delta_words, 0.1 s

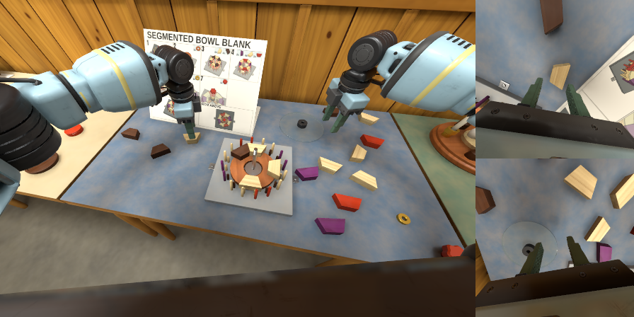R 298 365 421, 0 100 0, 14 0 -99, 47. L -154 396 424, -1 100 -1, -16 0 99, 47. Base. Head -4 53. Camera 456, 0 80 61, 100 0 0

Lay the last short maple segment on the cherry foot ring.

R right 0 L left 9 down 5 away 5 tipaway 1 cw 1 E501499
